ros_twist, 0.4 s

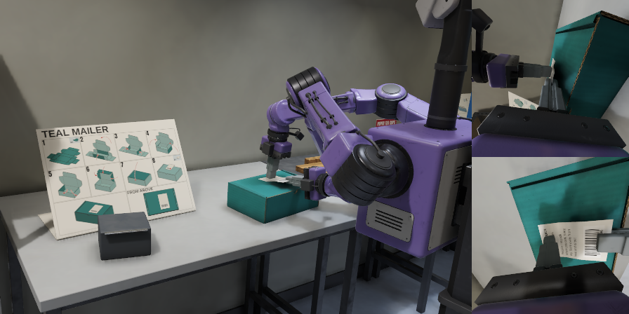R 593 -21 899, 12 0 -99, -99 -3 -12, 0. L 506 -25 903, 98 2 -17, -17 -1 -98, 0. Base. Camera -429 1008 1347, 73 -63 -26, -64 -77 5

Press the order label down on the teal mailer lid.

right_twist: {linear: {x: -0.002, y: 0.001, z: -0.009}, angular: {x: 0.00, y: 0.00, z: 0.00}}
right_gripper: {position: 0.000}
left_twist: {linear: {x: -0.001, y: -0.001, z: 0.008}, angular: {x: 0.00, y: 0.00, z: 0.00}}
left_gripper: {position: 0.014}
cmd_vel: {linear: {x: 0.000, y: 0.000}, angular: {z: 0.000}}
